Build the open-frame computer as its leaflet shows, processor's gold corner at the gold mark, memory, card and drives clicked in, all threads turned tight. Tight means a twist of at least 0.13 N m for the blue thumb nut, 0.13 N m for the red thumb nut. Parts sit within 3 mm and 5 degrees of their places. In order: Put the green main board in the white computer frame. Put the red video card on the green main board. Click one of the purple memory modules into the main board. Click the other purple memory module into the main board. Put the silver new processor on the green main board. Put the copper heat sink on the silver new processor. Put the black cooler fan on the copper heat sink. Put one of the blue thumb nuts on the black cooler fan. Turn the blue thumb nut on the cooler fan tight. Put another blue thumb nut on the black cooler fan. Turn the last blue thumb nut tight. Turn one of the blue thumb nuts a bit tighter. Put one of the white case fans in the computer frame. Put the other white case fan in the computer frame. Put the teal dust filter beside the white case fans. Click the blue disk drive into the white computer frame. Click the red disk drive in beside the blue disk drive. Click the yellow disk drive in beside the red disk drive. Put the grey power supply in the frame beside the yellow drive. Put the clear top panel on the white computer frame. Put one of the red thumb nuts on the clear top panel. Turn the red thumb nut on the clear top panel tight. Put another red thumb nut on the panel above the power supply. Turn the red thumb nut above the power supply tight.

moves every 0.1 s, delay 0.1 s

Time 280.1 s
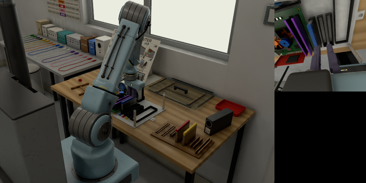C527 R497656543500600501572501431015e500546487

R540495461
R541496459499499500500
R541496460499498500500e518492468
R542496460e518493467
R541496460500499500500e515494468
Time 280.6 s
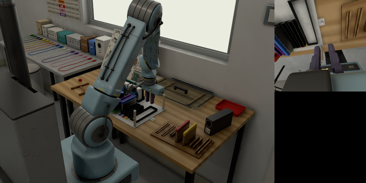C527 R520654522500600501574501433018e509540469

R540496460e513495468
R541496461500499499500e512497469
R541496460
R540498461500499500500
R538500463500499500500
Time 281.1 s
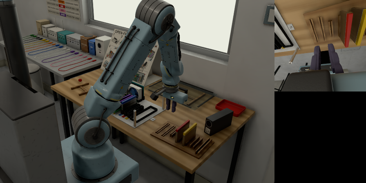C527 R542652500500600501575501434018e516539452

R529506472
R517513483
R507514494
R502509499
R500504501
